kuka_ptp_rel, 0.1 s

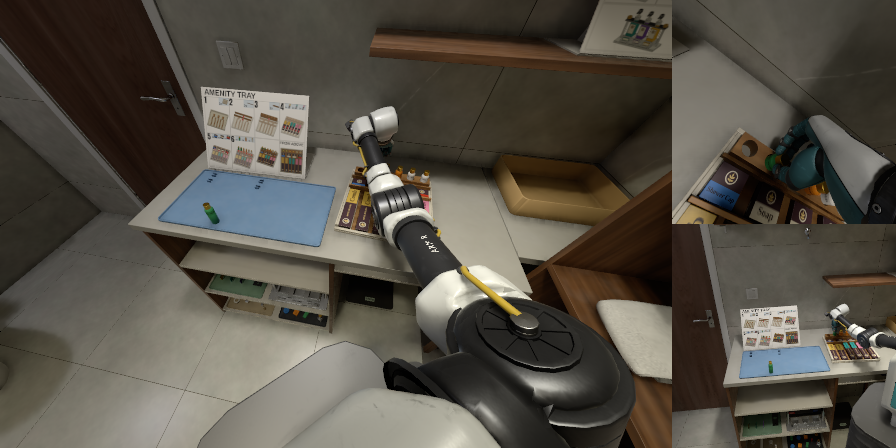R joints 62 27 39 -2 -70 25, 624 -563 87, -5 2 -100, 70 -71 -5, 11, tips 14 32 124, 22 58 123, 3 59 122, -10 40 66, -22 39 59. Torso joints 332. Base. Head -32 47. Camera 83 -47 579, 55 -36 -76, -52 -85 2

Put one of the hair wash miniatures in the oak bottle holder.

GRIP(0.0)
SET_thumb({thumb_x 0.1, thumb_y -8.2, thumb_z 2.9})
SET_index({index_x 0.5, index_y 2.1, index_z 0.2})
SET_middle({middle_x -0.1, middle_y 1.1, middle_z 0.4})
